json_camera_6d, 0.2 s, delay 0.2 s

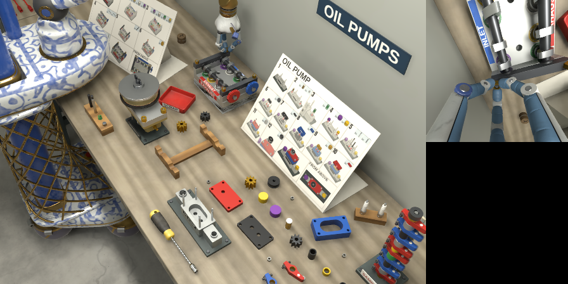R 51 -351 1818, -1 67 74, -97 -19 15, 8, tips 0 -13 147, 11 6 146, -9 6 147. Base. Camera 1236, 1 -67 -74
{"arm": {"position": [0.051, -0.351, 1.818], "rotation": [-0.242, 0.720, -0.650, -0.970, -0.188, 0.152], "gripper": 0.008, "thumb": [0.000, -0.013, 0.147], "index": [0.011, 0.006, 0.146], "middle": [-0.009, 0.006, 0.147]}, "base": [0.000, 0.000, 0.000]}

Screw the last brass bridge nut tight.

{"arm": {"position": [0.050, -0.351, 1.817], "rotation": [-0.919, 0.286, -0.271, -0.394, -0.686, 0.612], "gripper": 0.000, "thumb": [0.000, 0.000, 0.140], "index": [-0.005, -0.002, 0.137], "middle": [0.006, -0.004, 0.136]}, "base": [0.000, 0.000, 0.000]}
